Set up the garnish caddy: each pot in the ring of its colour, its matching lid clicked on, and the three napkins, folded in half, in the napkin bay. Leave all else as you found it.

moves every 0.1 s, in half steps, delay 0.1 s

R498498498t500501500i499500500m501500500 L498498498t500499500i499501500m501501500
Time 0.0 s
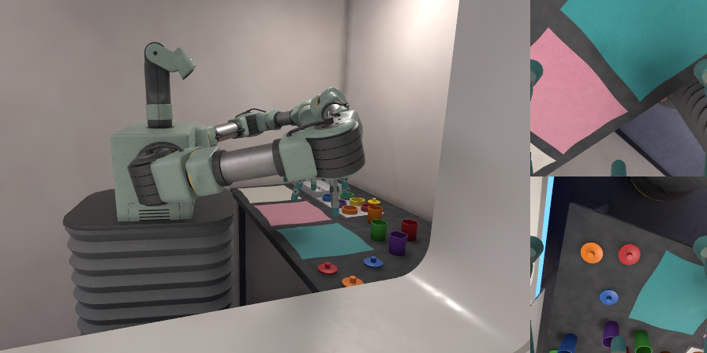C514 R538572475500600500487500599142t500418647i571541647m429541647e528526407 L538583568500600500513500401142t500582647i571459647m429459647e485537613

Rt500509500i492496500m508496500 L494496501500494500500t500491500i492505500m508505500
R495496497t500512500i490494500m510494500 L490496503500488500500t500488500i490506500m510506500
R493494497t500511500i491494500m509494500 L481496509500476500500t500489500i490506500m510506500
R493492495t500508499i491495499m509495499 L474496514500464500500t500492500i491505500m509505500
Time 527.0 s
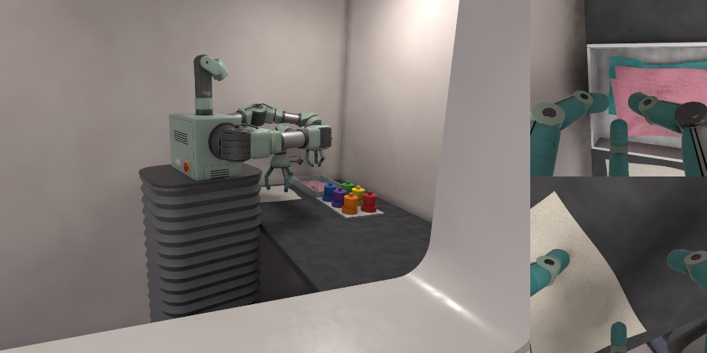C514 R518612650504600491432497427100t500442647i550529647m450529647e550547594 L568599721516595527573507432022t500519647i516490646m484491646e488534693

R484506490
hold
hold
hold
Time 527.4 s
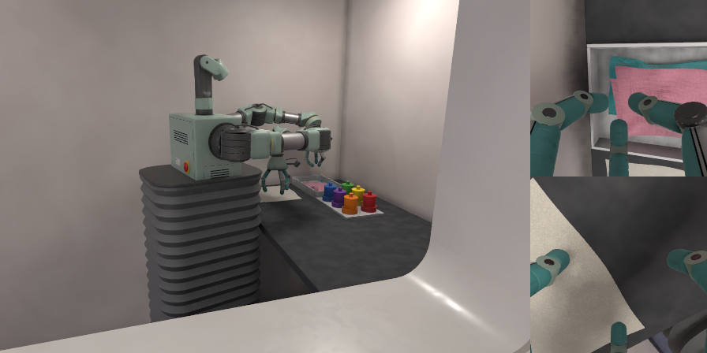C514 R515614649503599490430495429100t500442647i550529647m450529647e549549595 L568599721516595527573507432022t500519647i516490646m484491646e488534693

hold
hold
R500498498
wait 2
R500502498
R500506498
R500512500
R500516500
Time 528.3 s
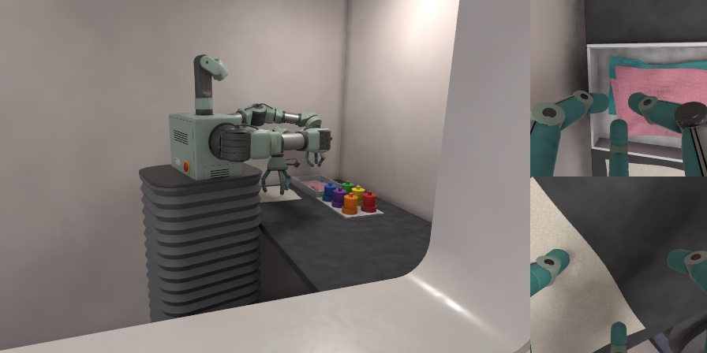C514 R515614649503599490430495429100t500442647i550529647m450529647e549550595 L568599721516595527573507432022t500519647i516490646m484491646e488534693

R498520502500498500500
R498524502
R498528502
R500530502
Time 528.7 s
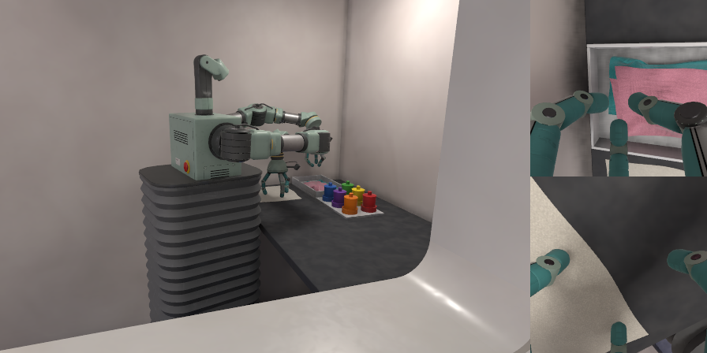C514 R515618650503599490430495429100t500442647i550529647m450529647e549552595 L568599721516595527573507432022t500519647i516490646m484491646e488534693

R500528502
R500522500500498500500
R500516500
R500512500
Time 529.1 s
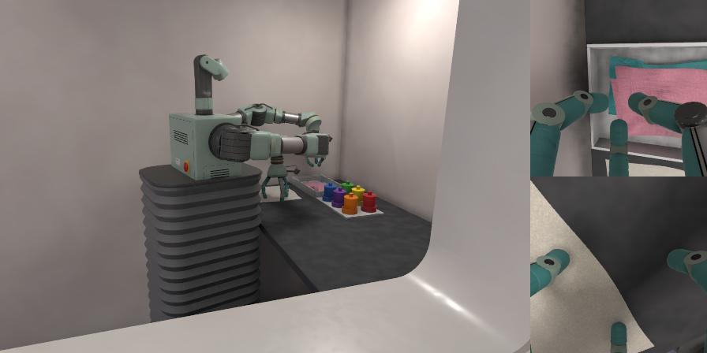C514 R515623651503599490430495428100t500442647i550529647m450529647e548555596 L568599721516595527573507432022t500519647i516490646m484491646e488534693

R500506498500500500500
hold
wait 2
R499500496
R499502496
